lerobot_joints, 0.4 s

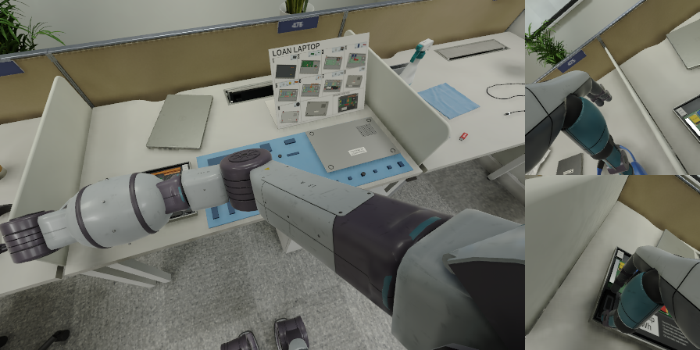R joints 76 -14 -91 79 18 -91 97, 546 408 784, -1 7 -100, 100 -6 -1, 22, tips 21 28 153, 22 88 154, 9 53 90. L joints 34 50 18 106 52 -88 2, 641 580 1021, 0 0 -100, -100 0 0, 119, tips 21 13 152, 30 -130 154, 6 -130 154. Torso joints 485. Base. Head -17 58. Camera 179 -20 1434, 51 -15 -85, -29 -96 0
{"right_j1.pos": 76.5, "right_j2.pos": -13.6, "right_j3.pos": -91.4, "right_j4.pos": 79.4, "right_j5.pos": 18.1, "right_j6.pos": -91.5, "right_j7.pos": 97.5, "right_grip.pos": 18, "right_thumb_x.pos": 21.2, "right_thumb_y.pos": 28.3, "right_thumb_z.pos": 152.9, "right_index_x.pos": 22.2, "right_index_y.pos": 87.9, "right_index_z.pos": 154.2, "right_middle_x.pos": 9.0, "right_middle_y.pos": 53.2, "right_middle_z.pos": 90.4, "left_j1.pos": 34.0, "left_j2.pos": 50.1, "left_j3.pos": 17.5, "left_j4.pos": 106.3, "left_j5.pos": 52.3, "left_j6.pos": -88.3, "left_j7.pos": 1.7, "left_grip.pos": 100, "left_thumb_x.pos": 21.4, "left_thumb_y.pos": 13.5, "left_thumb_z.pos": 151.9, "left_index_x.pos": 29.9, "left_index_y.pos": -129.6, "left_index_z.pos": 153.6, "left_middle_x.pos": 5.8, "left_middle_y.pos": -130.1, "left_middle_z.pos": 154.5, "t1.pos": 484.7, "forward.pos": 0.0, "left.pos": 0.0, "turn_left.pos": 0.0, "pan.pos": -16.6, "tilt.pos": 57.8}

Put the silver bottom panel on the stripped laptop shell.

{"right_j1.pos": 76.5, "right_j2.pos": -13.6, "right_j3.pos": -91.3, "right_j4.pos": 79.6, "right_j5.pos": 18.1, "right_j6.pos": -91.6, "right_j7.pos": 97.4, "right_grip.pos": 20, "right_thumb_x.pos": 21.4, "right_thumb_y.pos": 27.5, "right_thumb_z.pos": 152.9, "right_index_x.pos": 22.0, "right_index_y.pos": 89.5, "right_index_z.pos": 154.1, "right_middle_x.pos": 9.0, "right_middle_y.pos": 54.0, "right_middle_z.pos": 93.0, "left_j1.pos": 34.0, "left_j2.pos": 50.1, "left_j3.pos": 17.5, "left_j4.pos": 106.3, "left_j5.pos": 52.3, "left_j6.pos": -88.3, "left_j7.pos": 1.7, "left_grip.pos": 100, "left_thumb_x.pos": 21.4, "left_thumb_y.pos": 13.5, "left_thumb_z.pos": 151.9, "left_index_x.pos": 29.9, "left_index_y.pos": -129.6, "left_index_z.pos": 153.6, "left_middle_x.pos": 5.8, "left_middle_y.pos": -130.1, "left_middle_z.pos": 154.5, "t1.pos": 484.7, "forward.pos": 0.0, "left.pos": 0.0, "turn_left.pos": 0.0, "pan.pos": -16.6, "tilt.pos": 57.8}
